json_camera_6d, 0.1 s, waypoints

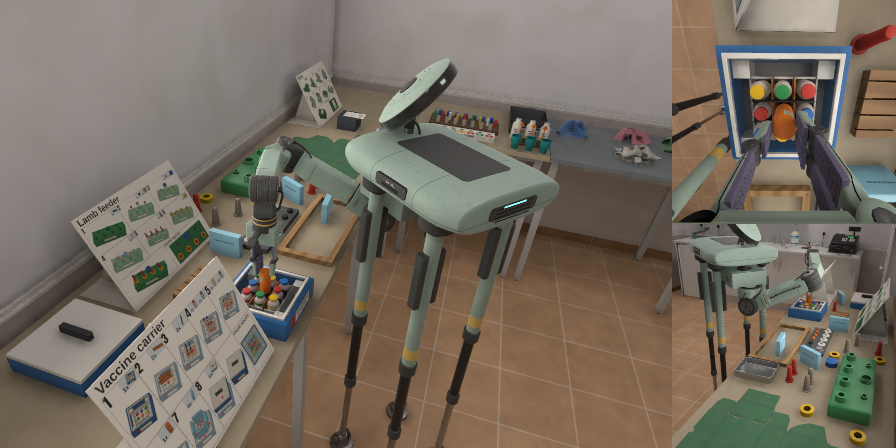R -195 121 1303, -7 85 53, -95 -22 22, 29. Base. Camera 949, 7 -85 -53
{"arm": {"position": [-0.195, 0.121, 1.303], "rotation": [-0.305, 0.487, -0.818, -0.950, -0.217, 0.225], "gripper": 0.029}, "base": [0.000, 0.000, 0.000]}

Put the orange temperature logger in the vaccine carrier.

{"arm": {"position": [-0.198, 0.154, 1.325], "rotation": [-0.307, 0.490, -0.816, -0.949, -0.219, 0.226], "gripper": 0.024}, "base": [0.000, 0.000, 0.000]}
